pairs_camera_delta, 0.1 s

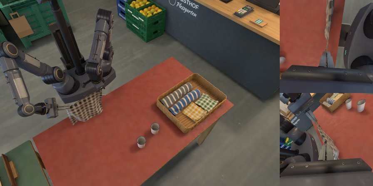R -444 84 1130, 65 -2 76, 24 95 -18, 2. L -266 -13 1213, -3 55 84, -59 -69 43, 2. Base. Camera 1216, -1 -59 -80

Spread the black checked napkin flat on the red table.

R: position x=+10 y=+19 z=+4 rotation rx=+0.8 ry=-1.0 rz=+3.9 grip=+1 | L: position x=+8 y=+18 z=+4 rotation rx=+1.4 ry=-1.0 rz=+0.6 grip=+1 | base forward=+0 left=+0 turn_left=+0.0
